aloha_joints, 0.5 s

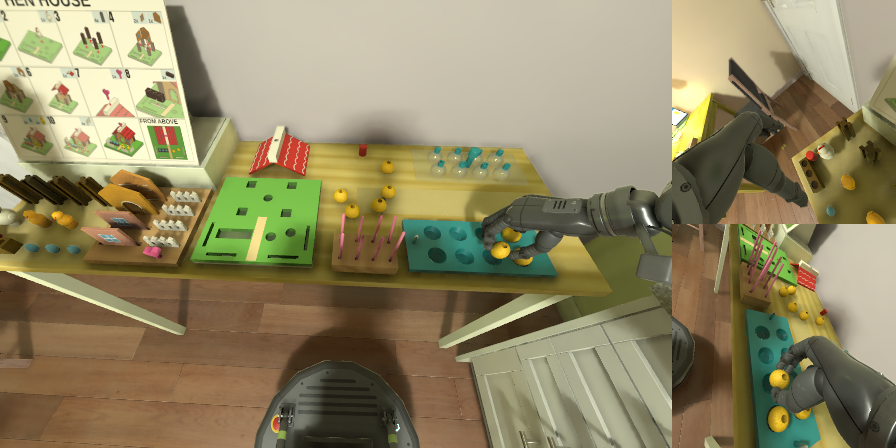R joints 102 91 -91 126 103 -55 -22, 388 -301 852, 0 0 -100, 61 79 0, 26, tips 15 27 124, 23 67 125, 7 67 125, -10 41 61, -21 40 55. L joints 122 84 -93 74 51 -95 68, 416 722 958, 0 0 -100, -8 -100 0, 96, tips 15 12 123, 21 -106 124, 4 -106 125, -13 -107 122, -28 -104 102. Torso joints 173. Base. Camera 159 3 1243, 58 2 -82, 2 -100 0
[2.122, 1.465, -1.630, 1.292, 0.898, -1.662, 1.178, 1.00, 0.015, 0.012, 0.123, 0.021, -0.106, 0.124, 0.004, -0.106, 0.125, -0.013, -0.107, 0.122, -0.028, -0.104, 0.102, 1.784, 1.581, -1.594, 2.192, 1.801, -0.968, -0.377, 0.27, 0.015, 0.027, 0.124, 0.023, 0.067, 0.125, 0.007, 0.067, 0.125, -0.010, 0.041, 0.061, -0.021, 0.040, 0.055, 0.173, 0.000, 0.000, 0.000]

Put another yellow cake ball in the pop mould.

[2.122, 1.465, -1.630, 1.292, 0.898, -1.662, 1.179, 1.00, 0.015, 0.012, 0.123, 0.021, -0.106, 0.124, 0.004, -0.106, 0.125, -0.013, -0.107, 0.122, -0.028, -0.104, 0.102, 1.776, 1.580, -1.598, 2.189, 1.799, -0.960, -0.383, 0.11, 0.014, 0.030, 0.124, 0.024, 0.066, 0.125, 0.007, 0.066, 0.125, -0.010, 0.041, 0.061, -0.021, 0.040, 0.055, 0.173, 0.000, 0.000, 0.000]
